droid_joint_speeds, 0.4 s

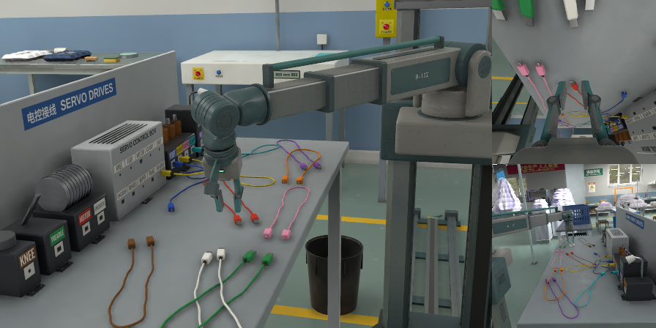R joints 37 89 133 137 -15 -104 135, 555 -445 80, -36 -5 -93, 12 -99 0, 26. Torso joints 634. Base. Camera 1686 -49 537, -91 -29 -30, -29 96 -4

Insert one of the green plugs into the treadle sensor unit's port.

[-0.21, -0.03, 0.051, 0.051, 0.19, -0.12, 0.68, 0.73, 0.000, 0.000, 0.000, 0.000]
